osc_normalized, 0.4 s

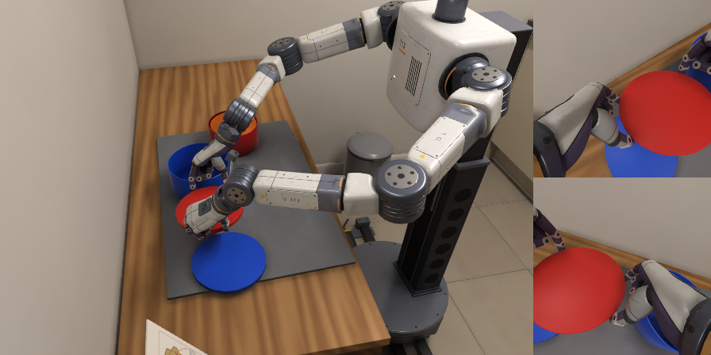R 689 23 126, 1 35 -94, 98 -17 -6, 50, tips 9 2 124, 12 90 125, 6 44 67, -10 41 59, -22 41 54. L 716 183 135, -10 -25 -96, -99 15 6, 50, tips 9 -2 125, 12 -91 125, 6 -44 67, -10 -41 60, -22 -40 54. Base. Camera 739 955 935, -17 -75 -64, -97 23 -1

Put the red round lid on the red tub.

[-0.125, -0.358, 0.124, -0.011, -0.041, -0.025, 0.27, 0.000, 0.000, 0.000, 0.000, 0.000, 0.000, 0.000, 0.000, 0.000, 0.000, 0.000, 0.000, 0.000, 0.000, 0.000, -0.116, -0.357, 0.113, -0.020, -0.035, -0.013, 0.27, 0.000, 0.000, 0.000, 0.000, 0.000, 0.000, 0.000, 0.000, 0.000, 0.000, 0.000, 0.000, 0.000, 0.000, 0.000, 0.000, 0.000, 0.000]
